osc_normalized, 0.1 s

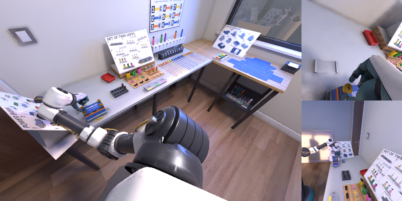R 571 -325 105, 0 0 -100, 46 -89 0, 16, tips 15 25 125, 15 69 125, 7 43 74, -10 40 66, -22 39 60. Base. Head -69 47. Camera 38 -78 647, 22 -63 -74, -93 -36 3

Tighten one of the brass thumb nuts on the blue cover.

[0.000, 0.002, 0.001, 0.000, 0.000, 0.099, 0.67, 0.000, 0.000, 0.000, 0.000, 0.000, 0.000, 0.000, 0.000, 0.000, 0.000, 0.000, 0.000, 0.000, 0.000, 0.000, 0.000, 0.000, 0.000, 0.000, 0.000]
